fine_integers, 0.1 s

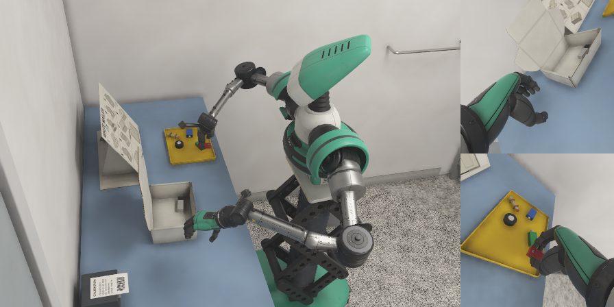R 374 -350 918, 0 0 -100, -12 -99 0, 18, tips 15 32 123, 23 65 124, 7 64 124, -10 41 57, -22 41 52. L 480 235 1001, 14 -10 -99, -81 56 -17, 52, tips 15 -13 124, 21 -80 125, 4 -80 125, -13 -81 121, -28 -83 109. Base. Camera 659 1248 2150, -20 -76 -62, -97 23 3
37414,-35022,91771,31356,-1853,76,1769,1513,3160,12311,2290,6463,12442,678,6396,12447,-976,4144,5707,-2169,4099,5159,48006,23477,100112,-14183,27086,-2324,5193,1493,-1333,12424,2099,-8027,12523,418,-8025,12509,-1254,-8068,12147,-2751,-8275,10904,0,0,0

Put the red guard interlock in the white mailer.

37632,-31020,93041,31386,1367,76,313,1913,6591,10633,2079,4650,11781,548,4561,11611,-983,4165,5685,-2166,4190,5067,47974,23493,100123,-14185,27088,-2330,5227,1502,-1311,12424,2100,-7979,12516,420,-8018,12513,-1253,-8088,12149,-2755,-8287,10903,-2,1,1
